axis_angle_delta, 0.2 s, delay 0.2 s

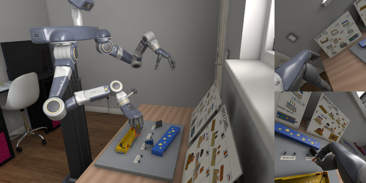R 470 -242 107, 8 -4 -100, 88 -46 9, 0, tips 15 41 124, 24 52 125, 7 53 125, -10 42 56, -22 42 51. L 514 234 326, 0 0 -100, -100 0 0, 96, tips 15 12 123, 21 -106 124, 4 -106 125, -13 -107 122, -28 -104 102. Base. Camera 769 -1037 579, -33 90 -30, 94 33 -5

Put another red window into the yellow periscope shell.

right position: -2.5 -3.9 -0.3; rotation: -0.01 0.00 1.00 15.7; thumb: 0.2 1.3 -0.5; index: -0.2 -0.6 -0.2; middle: -0.1 -0.5 -0.3; ring: -0.1 0.1 -0.1; little: 0.1 -0.1 0.1
left position: 0.0 0.0 0.0; rotation: 0.99 0.15 0.06 0.1
base: 0.0 0.0 0.0
